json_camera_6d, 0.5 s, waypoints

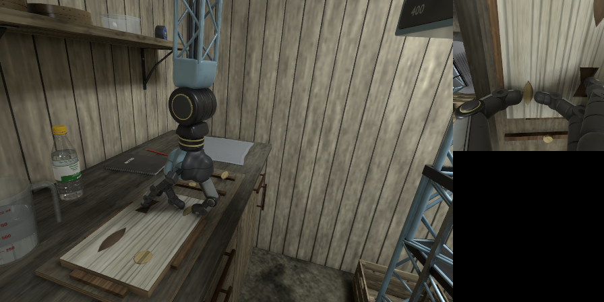R -102 154 632, -10 93 36, -94 -21 28, 21, tips 0 -23 157, 30 111 167, 0 20 160, -30 111 167. Camera 402, 5 -94 -34
{"arm": {"position": [-0.102, 0.154, 0.632], "rotation": [-0.336, 0.309, -0.890, -0.936, -0.211, 0.280], "gripper": 0.021, "thumb": [0.000, -0.023, 0.157], "index": [0.030, 0.111, 0.167], "middle": [0.000, 0.020, 0.160], "ring": [-0.030, 0.111, 0.167]}}

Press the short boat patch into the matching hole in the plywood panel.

{"arm": {"position": [-0.090, 0.148, 0.626], "rotation": [-0.336, 0.308, -0.890, -0.937, -0.210, 0.280], "gripper": 0.021, "thumb": [0.000, -0.024, 0.158], "index": [0.030, 0.120, 0.161], "middle": [0.000, 0.021, 0.160], "ring": [-0.030, 0.121, 0.161]}}
